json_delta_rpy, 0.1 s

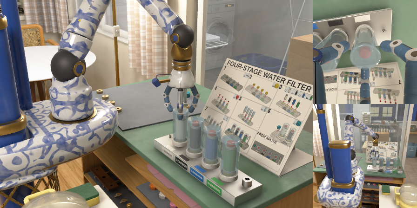R 352 -218 163, 1 1 -100, 63 78 1, 60, tips 0 -38 146, 32 19 146, -33 19 146. Base. Camera -338 -1121 659, 51 77 -38, 83 -55 -1

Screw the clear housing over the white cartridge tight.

{"arm": {"position": {"x": 0.3, "y": 0.4, "z": -0.1}, "grip": 0.38, "thumb": {"thumb_x": 0.0, "thumb_y": 2.5, "thumb_z": 0.0}, "index": {"index_x": -2.1, "index_y": -1.5, "index_z": 0.0}, "middle": {"middle_x": 1.9, "middle_y": -1.5, "middle_z": 0.0}}}
